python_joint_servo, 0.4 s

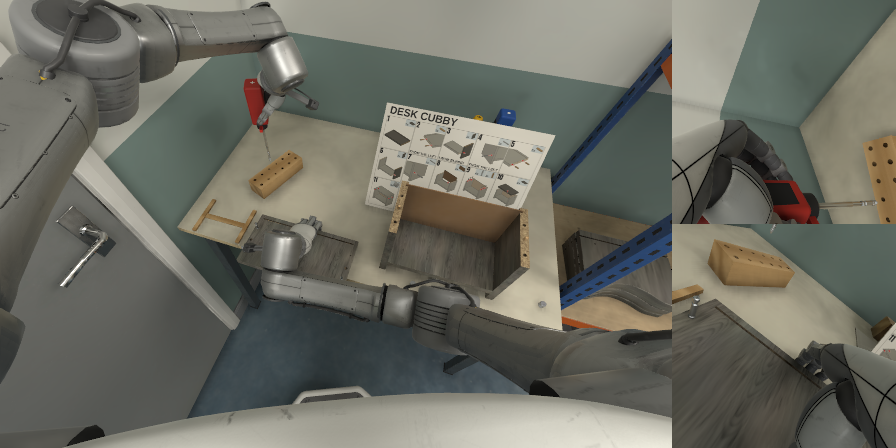R joints 29 2 -67 74 -9 -85 95, 552 55 806, -3 1 -100, 93 -37 -3, 104, tips 6 -38 116, 25 137 117, 6 136 118, -11 135 116. L joints 90 22 -100 46 -118 60 -140, 827 120 1063, 5 53 -85, -99 14 3, 36, tips 14 -24 134, 22 -77 136, 6 -75 135, -10 -73 131. Torso joints 888. Base. Head -5 56. Camera 129 -6 1574, 55 -5 -83, -9 -100 0
right.servo_j([0.510, 0.034, -1.164, 1.297, -0.150, -1.486, 1.660])
right.gripper.move(0.104)
right.move_thumb(0.006, -0.038, 0.116)
right.move_index(0.025, 0.137, 0.117)
right.move_middle(0.006, 0.136, 0.118)
right.move_ring(-0.011, 0.135, 0.116)
left.servo_j([1.574, 0.386, -1.753, 0.808, -2.063, 1.049, -2.447])
left.gripper.move(0.036)
left.move_thumb(0.014, -0.024, 0.134)
left.move_index(0.022, -0.077, 0.136)
left.move_middle(0.006, -0.075, 0.135)
left.move_ring(-0.010, -0.073, 0.131)
torso.move(0.888)
base.move(0.000, 0.000, 0.000)
head.move(-0.089, 0.976)

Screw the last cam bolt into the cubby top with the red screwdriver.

right.servo_j([0.507, 0.033, -1.172, 1.289, -0.161, -1.479, 1.670])
right.move_thumb(0.002, -0.032, 0.119)
right.move_index(0.024, 0.136, 0.118)
right.move_middle(0.007, 0.135, 0.118)
right.move_ring(-0.011, 0.134, 0.117)
left.servo_j([1.680, 0.406, -1.766, 1.105, -2.057, 1.223, -2.225])
left.gripper.move(0.020)
left.move_thumb(0.029, -0.075, 0.110)
left.move_index(0.022, -0.045, 0.124)
left.move_middle(0.007, -0.062, 0.131)
left.move_ring(-0.010, -0.065, 0.128)
